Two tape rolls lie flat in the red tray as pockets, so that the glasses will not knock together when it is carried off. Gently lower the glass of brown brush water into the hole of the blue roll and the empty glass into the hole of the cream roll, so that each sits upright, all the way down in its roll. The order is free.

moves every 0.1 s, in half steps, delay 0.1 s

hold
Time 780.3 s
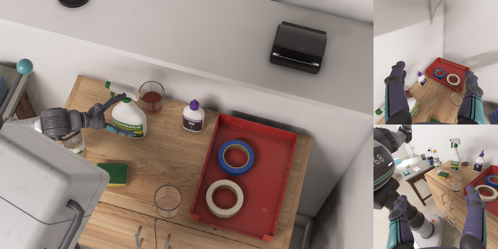C564 R518878332438530572578512562083t500450596i508549597m492549597e516835263 L470837423591531528525514404083t500550596i508451597m492451597e386858412

Lt500502499i500498499m500498499
Lt500509496i500491496m500491496
Lt500516489i500483489m500483489
Lt500519485i500480485m500480485
Lt500515487i500485487m500485487
hold
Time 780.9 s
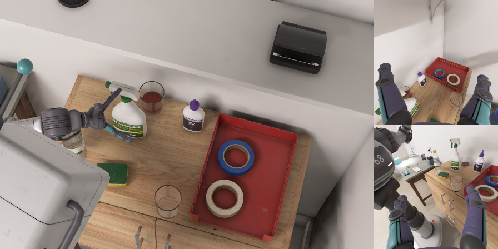C564 R518878332438530572578512562083t500450596i508549597m492549597e516835263 L470837423591531528525514404083t500567584i508433586m492433586e386858412

hold
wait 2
R500504500 L500504500
R500512500e500512500 L500512500e500512500
R500524500e499526498 L500524500e501528502
R500536500e500538500 L500536500e500538500
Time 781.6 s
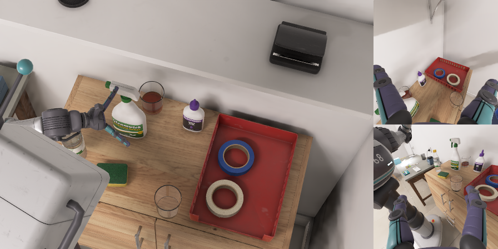C564 R518879332438530572578512562083t500450596i508549597m492549597e517836263 L470839423591531528525514404083t500573579i508429582m492429582e386859412

R500546500e501544502 L500546500e496542498
R500554500e503548501 L499554498e492546495
R500548500e503546501 L499548498e496544498
R500538500e500538500 L500538500e500540500
R499538498e500538500 L500538500e500538500
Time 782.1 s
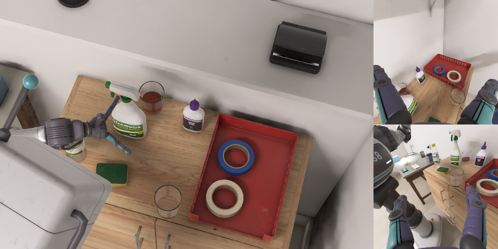C564 R518891332438530572578512562083t500450596i508549597m492549597e517848264 L470851423591531528525514404083t500573579i508428581m492428581e385870411

R499538498e500538500 L500538500e500538500
R500536500e499538498 L500536500e501538502
R500536500e500538500 L500536500e501538502
R500536500e500538500 L498536501e500538500
R500538500e500538500 L498536501e500538500
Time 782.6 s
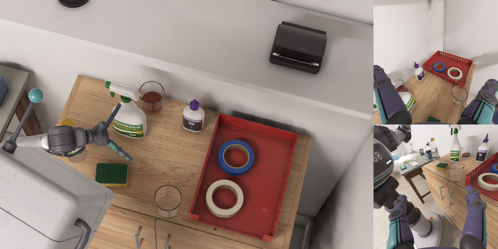C564 R518902332438530572578512562083t500450596i508549597m492549597e517858264 L470861423591531528525514404083t500573579i508428581m492428581e385880411

R500538500e500538500 L500538500e500538500
R500536500e498536501 L500536500e500538500
R500540500e498540501 L500540500e500540500
R500542500e499544498 L499542498e501544502
R500536500e499540498 L499536498e504544502
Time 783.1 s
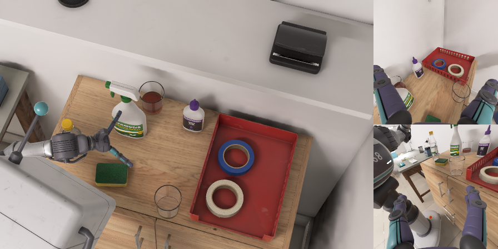C564 R518912332438530572578512562083t500450596i508549597m492549597e517868264 L470872423591531528525514404083t500573579i508428581m492428581e385890411

R500524500e496532498 L500526500e508536505
R500512500 L500514500e505520504
hold
hold
R497502499
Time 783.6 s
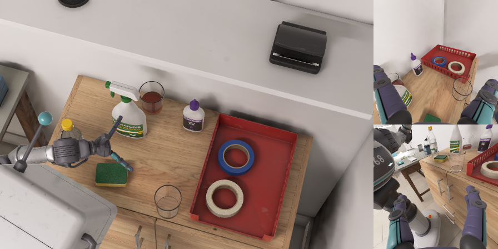C564 R518918332438530572578512562083t500450596i508549597m492549597e516875263 L470877423591531528525514404083t500573579i508428581m492428581e386898412

L500500500
Li500499499m500499499
L502506496499502503500t500496503i500503502m500503502
L504514491499504505500t500493506i500506505m500506505
L507528484497508511500t500491508i500509507m500509507
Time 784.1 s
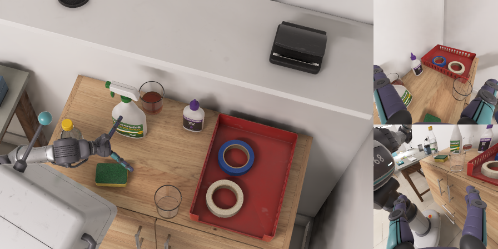C564 R517918332438530572578512562083t500450596i508549597m492549597e516875263 L470878423591531528525514404083t500571580i508429582m492429582e386898412

L511546475494512518500i500505504m500505504
L517562466492516521500t500499500i500505503m500505503
L520572460490520527500t500502498i500504502m500504502
L520578460490520530500t500511489i500504502m500504502
L521580462490520530500t500494504i500501501m500501501
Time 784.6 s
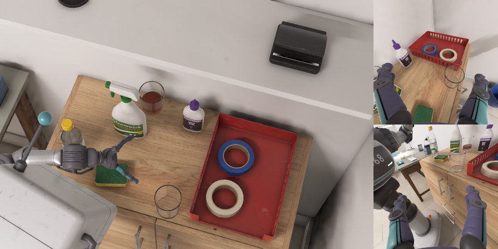C564 R517918332438530572578512562083t500450596i508549597m492549597e516875263 L473891415587548515511511401083t500562589i508439589m492439589e387898413

L522578463489520528500t500497502
L523574468490520527500t500496503i500501501m500501501
L519566474493518523500t500498501
L517558482494514518500t500491505i500508504m500508504
L514542489496508512500t500500501i500500501m500500501
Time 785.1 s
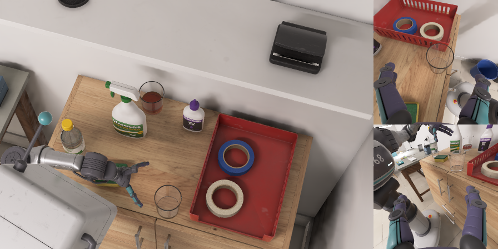C564 R517918332438530572578512562083t500450596i508549597m492549597e516875263 L479912406573568495491503400083t500562588i508440590m492440590e395898417

L510526494t500501500
L503514498i500497498m500497498
hold
L500500500
hold
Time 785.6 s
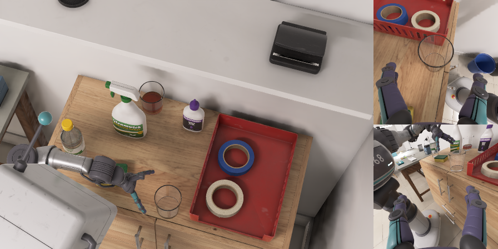C564 R517918332438530572578512562083t500450596i508549597m492549597e516875263 L481919404569572491487500401083t500560590i508441591m492441591e397898418

hold
L504504500
L511510498
L522520498
L533528496
L537534496
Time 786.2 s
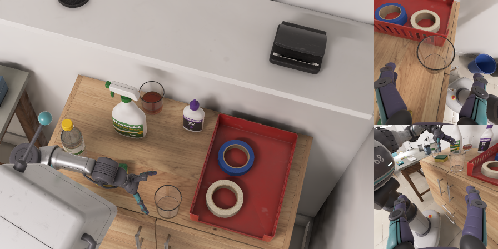C564 R517918332438530572578512562083t500450596i508549597m492549597e516875263 L483921404569572491487500401083t500560590i508441590m492441590e400899419

L536536494
L532532495e533516508
L526526496t500497501
L518518499t500494504i500503503m500503503
R500498500 L511510498t500494504i500504503m500504503
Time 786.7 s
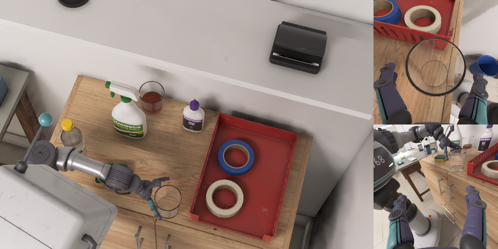C564 R517918332438530572578513562083t500450596i508549597m492549597e516876263 L492930403569572491487500401083t500559590i508441590m492441590e409902422

L504504500t500495503i500505503m500505503
Lt500495503i500507504m500507504
L500500500t500496502i500505502m500505502
Lt500489504i500510504m500510504
Lt500494502i500504502m500504502
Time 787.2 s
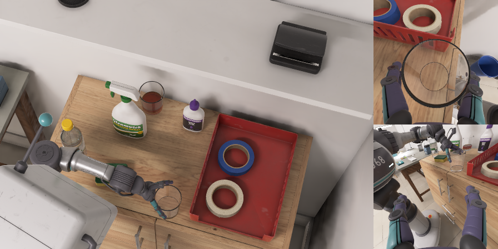C564 R518918332438530572578512562083t500450596i508549597m492549597e516876263 L494931403569572491487500401083t500552595i508448595m492448595e411902422

Lt500492503i500506503m500506503
Li500505502m500504502
Lt500494501i500507502m500505502
Lt500494501i500507502m500505501
Lt500493501i500507502m500505501
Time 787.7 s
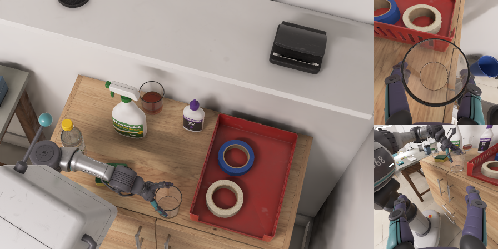C564 R518918332438530572578512562083t500450596i508549597m492549597e516876263 L494931403569572491487500401078t500544598i508454597m492456599e411902422

Lt500492501i500508502m500505501
Lt500490501i500509502m500506501
Lt500488501i500510502m500507501
Lt500486501i500511502m500509501
Lt500485501i500511502m500510501
Lt500483501i500511502m500511501
hold
Lt500481501i500513502m500513501
Lt500479501i500514502m500514501
Lt500478501m500515501
Lt500477500i500515502m500516501
L500496500t500475500i500516502m500518501
L500488500
L499476498t500473499i500518502m500520501
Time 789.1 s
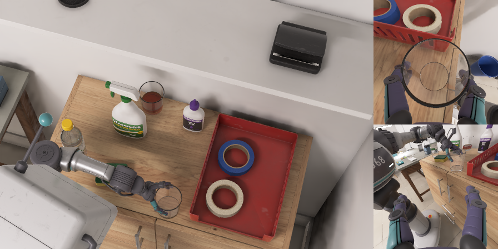C564 R518918332438530572578512562083t500450596i508549597m492549597e516876263 L494931403569572491487500401071t500541597i508458598m492459598e411902422

L499458498t500472499i500519502m500521501
L503438501500498500500t500471499i500520502m500523501
L514422503500494500500t500470498i500521502m500524501
L533418504500488500500t500468498i500522502m500525501e548484506
L561432508500482500500
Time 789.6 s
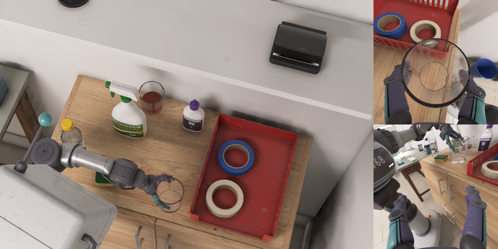C564 R517918332438530572578512562083t500450596i508549597m492549597e516876263 L496916404569572493490500400071t500541597i508458597m492459598e413898422

L584454512500476500500t500466497i500524502m500527500
L599476513500474500500t500465496i500525501m500528500
L602490513499476498500
L602502513502476499500t500464496m500529499
L594514513502476499500
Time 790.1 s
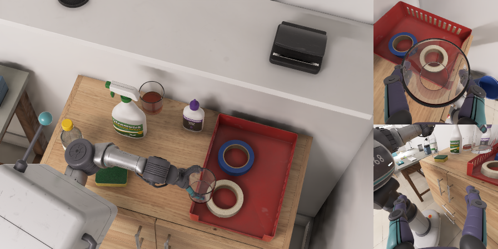C564 R518918332438530572578512562083t500450596i508549597m492549597e516875263 L520908407569572508511499401071t500541597i508458597m492459598e437894420

L576532510500482500500
L556546508500488500500
L532548506
L513542502
L503528501
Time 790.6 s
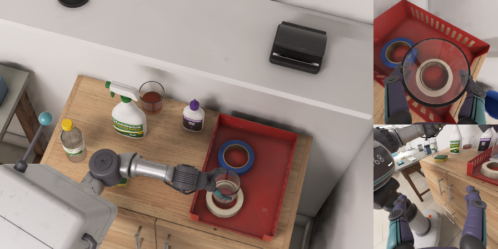C564 R518918332438530572578512562083t500450596i508549597m492549597e516875263 L536918409567572516523500403071t500541597i508458597m492460598e453896413

L500516500
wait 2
L499498498
hold
L499500498
L499504498
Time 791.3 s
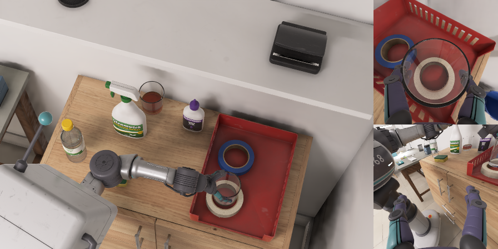C564 R518918332438530572578512562083t500450596i508549597m492549597e516875263 L536922409567572516523500403071t500541597i508458597m492460598e453898413

L500508496
L500508496
L499508498e499512503
L498510501
L498510501i500524501m500530499
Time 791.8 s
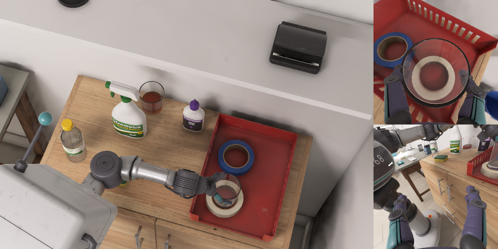C564 R518918332438530572578512562083t500450596i508549597m492549597e516875263 L536924409567572516523500403071t500541597i508458597m492460598e453900413

L500510500
L499510498
L499508498
L498508501
L498510501
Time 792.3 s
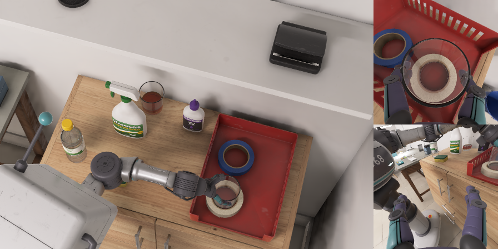C564 R518918332438530572578512562083t500450596i508549597m492549597e516875263 L536927409567572516523500403071t500541597i508458597m492460598e453902413

L500510500
L499508498
L499506498
L500506500
L500504500
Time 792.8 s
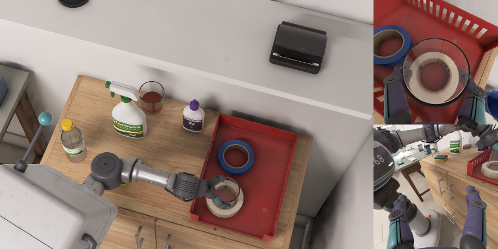C564 R518918332438530572578512562083t500450596i508549597m492549597e516875263 L536930409567572516523500403071t500541597i508458597m492460598e453903413

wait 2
L498502501t500473499i500517502m500524501
Lt500491501i500506501m500508501
Lt500501500i500500501m500499500
Li500499500
Lm500499500
Lt500500501i500500501
Lt500502501i500498501m500497501
Lt500508499i500493499m500492498
Lt500512496i500489496m500488495
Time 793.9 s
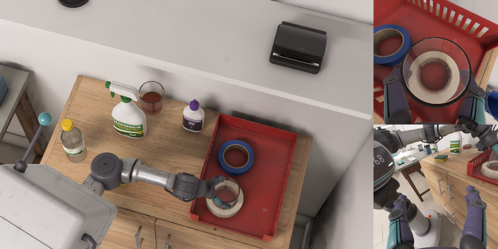C564 R518918332438530572578512562083t500450596i508549597m492549597e516875263 L536931409567572516523500403079t500545597i508454597m492456598e453903413

Lt500514491i500486492m500487492
Lt500513490i500487491m500488493
Lt500507494i500495496m500493495
Lt500501499i500501500m500497498
Lt500497502m500501500
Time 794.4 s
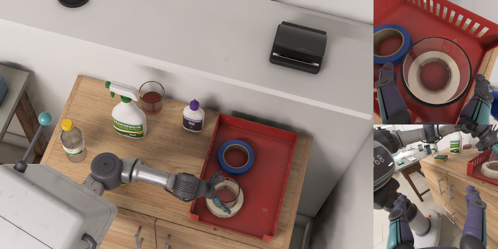C564 R518918332438530572578512562083t500450596i508549597m492549597e516875263 L536931409567572516523500403083t500563588i508438589m492440591e453903413

hold
hold
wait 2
L495490499500496500500m500499500
L489478497502494499500
L478458502502488499500
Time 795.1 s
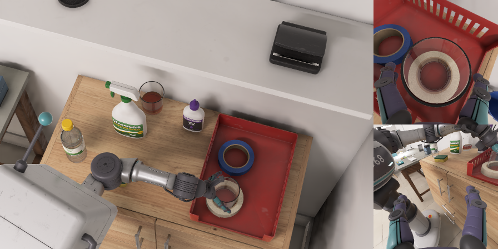C564 R518918332438530572578512562083t500450596i508549597m492549597e516875263 L536930409567572517524500403083t500560590i508441591m492441591e453903413

L468442512500482500500
L460434534502474499500
L456434555503468498500
L458442570503464498500e474480511
L461452575503464498500
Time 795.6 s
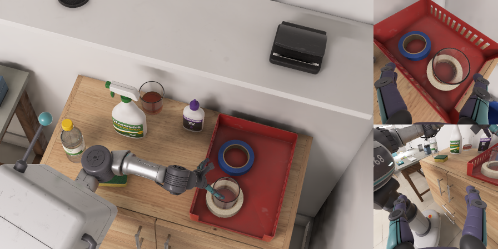C564 R518918332438530572578512562083t500450596i508549597m492549597e516875263 L527916416563571531543501409083t500560590i508441591m492440591e447895416

L465458577503464498500
L467462576503462498500
L468468575503462498500
L469470572506464499500
L471472571506464499500
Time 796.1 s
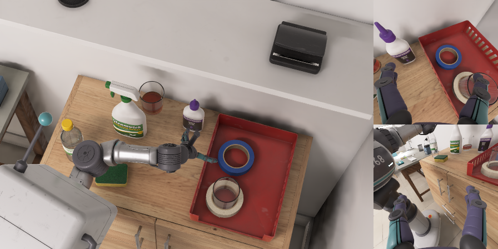C564 R518918332438530572578512562083t500450596i508549597m492549597e516875263 L517905436550569553571503429083t500560590i508441591m492440591e443891418

L471474571505464497500
L470476570505464497500
L470480570506464499500
L470484570508464498500
L469488568508464498500
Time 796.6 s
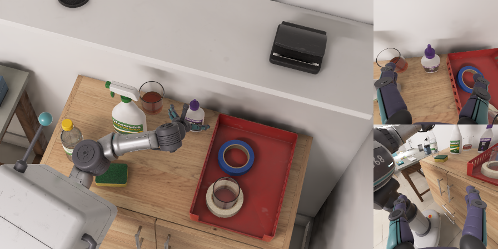C564 R518918332438530572578512562083t500450596i508549597m492549597e516875263 L509898456531565570590504457083t500560590i508441591m492440591e444888417

L464492568507464496500
L461500568510464497500
L455516569510464497500
L451530569510466497500
L448544564510472497500
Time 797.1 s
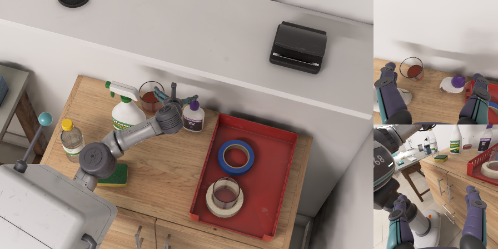C564 R518918332438530572578512562083t500450596i508549597m492549597e516875263 L499898475507558581599503489083t500560590i508441591m492440591e448887414

L450552553508478498500
L459552541506484499500
L469546530503488498500
L480532517
L489520509500496500500
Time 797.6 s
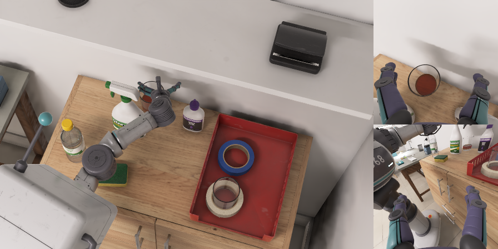C564 R518918332438530572578512562083t500450596i508549597m492549597e516875263 L487910488492553584600501508083t500560590i508441591m492440591e448894416

L493510504
L498502501
hold
hold
hold
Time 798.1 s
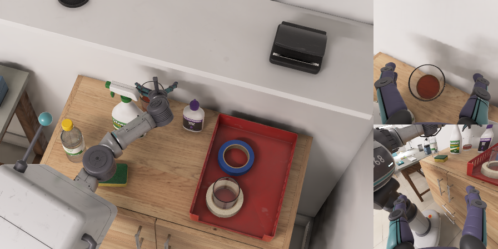C564 R518918332438530572578512562083t500450596i508549597m492549597e516875263 L485913489491553584599501510083t500560590i508441591m492440591e448895416

hold
L497506502
L492518507
L487534510499498498500
L485548509497494499500
L487554506497494499500
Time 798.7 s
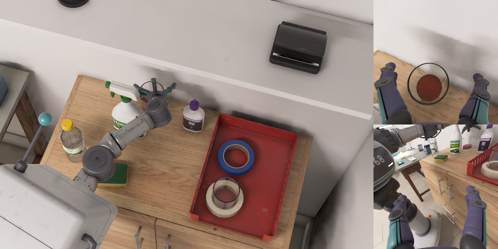C564 R518918332438530572578512562083t500450596i508549597m492549597e516875263 L483918491490554584599500511083t500560590i508441591m492440591e447897416

L491552501497494499500
L493544497496494498500
L495534496t500499501i500502502m500503502
L497522495497498499500t500496503i500505503m500506503
L498514497i500506504m500507504
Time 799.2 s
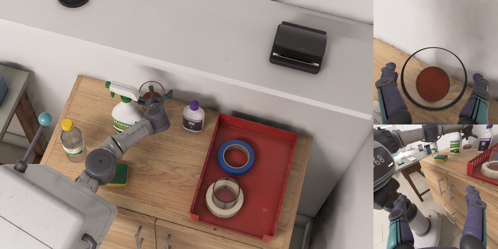C564 R518918332438530572578512562083t500450596i508549597m492549597e516875263 L481930491487556582599500516083t500559590i508441591m492442592e448902416

L501506497t500496503i500507504m500506503
Lt500496503m500504503
Lt500495503i500504502m500503502
Li500505502m500503501
Lt500494502i500508503m500505501
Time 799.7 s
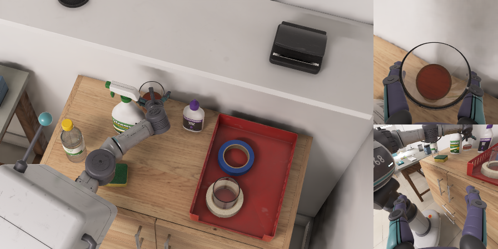C564 R518918332438530572578512562083t500450596i508549597m492549597e516875263 L481932490487557581599500516083t500553595i508448596m492449596e448903416

Lt500493502i500509503m500506502
Lt500493502i500509502m500506502
Lt500494502i500509501m500506502
Lt500495502i500508501m500505501
Lt500493502i500508501m500505501
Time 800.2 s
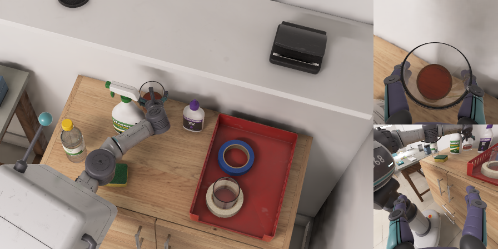C564 R518918332438530572578512562083t500450596i508549597m492549597e516875263 L481932490487557581599500516077t500545597i508457597m492457598e448903416

Lt500492502i500508501m500506501
Lt500490502i500509501m500507501
Lt500490502i500511502m500509501
Lt500489502i500512502m500510501
Lt500488502i500513502m500511502
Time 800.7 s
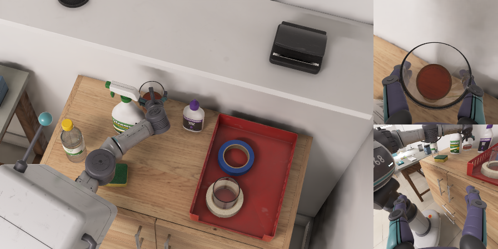C564 R518918332438530572578512562083t500450596i508549597m492549597e516875263 L481932490487557581599500516073t500543598i508458597m492459598e448903416

Lt500487502i500514502m500512502
Lt500486502i500516502m500514502
hold
Lt500484501i500518501m500516501
Lt500482501m500517501
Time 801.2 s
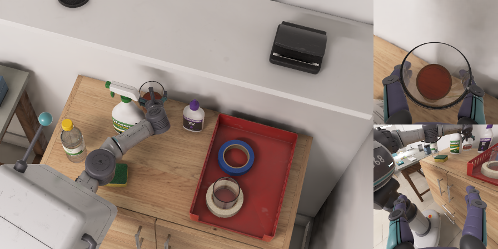C564 R518918332438530572578512562083t500450596i508549597m492549597e516875263 L481932490487557581599500516072t500542597i508458597m492459598e448903416

Lt500481501i500519501m500518501
Lt500480502i500519501m500518501
L500490500t500478502i500520501m500519501
L503478501500504500500t500477502i500521501m500520501
L513462499500510500500t500476501i500522501m500522501
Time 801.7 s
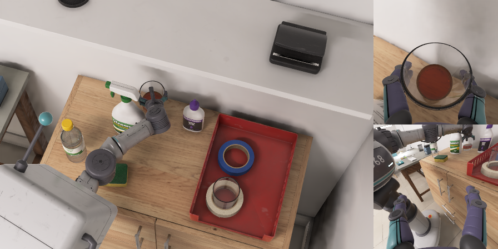C564 R518918332438530572578512562083t500450596i508549597m492549597e516875263 L482931490487557581599500516071t500542597i508459597m492460598e448903416

L525448494500514500500t500474501i500523501m500523501
L535430481500522500500e488474507
L540422466500530500500t500472500i500525500m500525500
L528426446502532499500t500471500i500526500m500526500
L515438428500532500500t500470499m500528499
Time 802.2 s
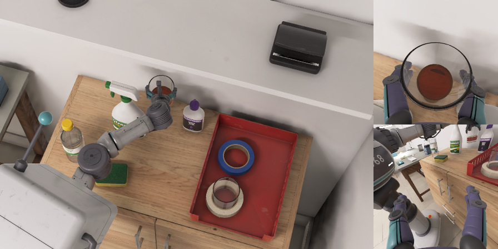C564 R518918332438530572578512562083t500450596i508549597m492549597e516875263 L490915485503557582600500496071t500542597i508460597m492460599e445897418

L507452419500530500500t500469499i500528499m500529499
L511466414500530500500t500468499i500529499m500530499
L519480416500530500500
L530488419500530500500
L548492422499534498500e504504500
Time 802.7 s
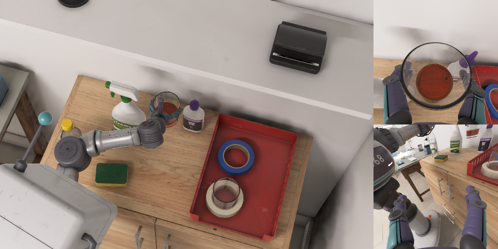C564 R518918332438530572578512562083t500450596i508549597m492549597e516875263 L494905464526556579595500469070t500542597i508460597m492460599e430893422

L563496427499536498500
L578502436500538500500
L590504448500538500500
L598510462500534500500m500531499
L600514472500532500500
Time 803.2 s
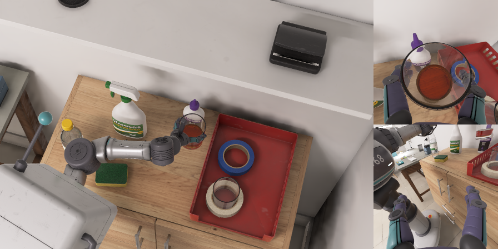C564 R518918332438530572578512562083t500450596i508549597m492549597e516875263 L515906447550556565579500439070t500542597i508460597m492460599e437893420

L601520481500532500500
L599526487500530500500
L588532491500524500500
L573538493500520500500
L550540498500516500500
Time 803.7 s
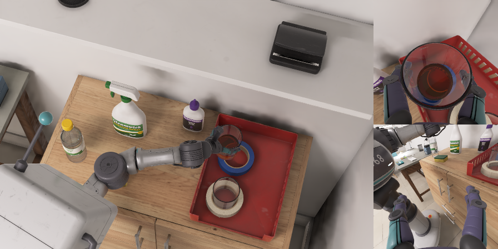C564 R518918332438530572578512562083t500450596i508549597m492549597e516875263 L540913443565557550561500421070t500542597i508460597m492460599e457895411

L529540499500510500500
L513532499500506500500t500469499m500532498
L504520500
L500510500
hold
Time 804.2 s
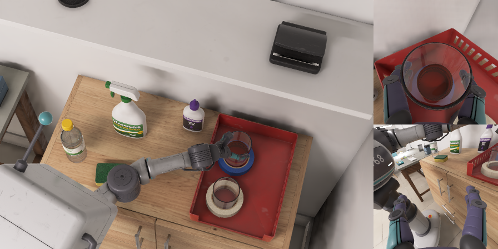C564 R518918332438530572578512562083t500450596i508549597m492549597e516875263 L547922442568557545555500417070t500542597i508460597m492461599e465900403

hold
hold
hold
hold
L497494499
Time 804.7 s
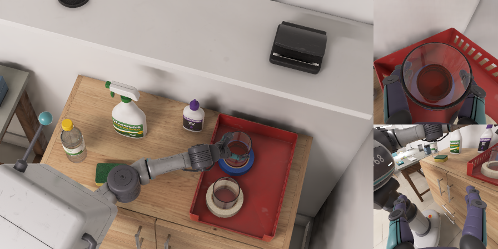C564 R518918332438530572578512562083t500450596i508549597m492549597e516875263 L547922442568557545555500417070t500542597i508460597m492461599e465900403

hold
hold
hold
L500500500
L502504503
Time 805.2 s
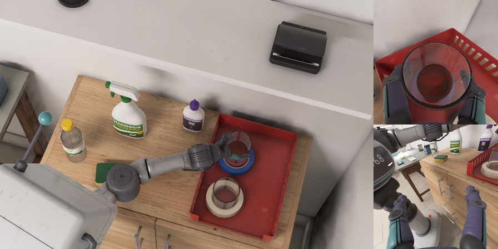C564 R518918332438530572578512562083t500450596i508549597m492549597e516875263 L546922442568557546555500417070t500542597i508460597m492461599e465900403

L502506503
L501508502
L500508500
L500508500
L499510498
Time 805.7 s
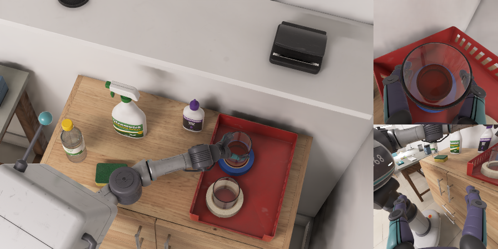C564 R518918332438530572578512562083t500450596i508549597m492549597e516875263 L547924443568557546555500417070t500542597i508460597m492461599e466901402

L499510498
L500508500
L500508500
L499510498
L497510499
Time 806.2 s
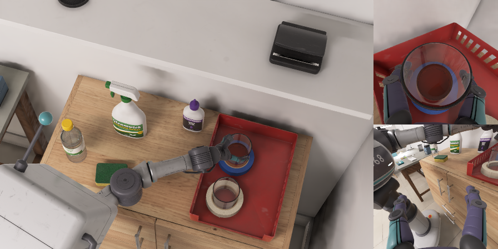C564 R518918332438530572578512562083t500450596i508549597m492549597e516875263 L547928443568557546555500417070t500542597i508460597m492461599e467902401

L497510499
L500508500
L500506500
L499504498
L497502499
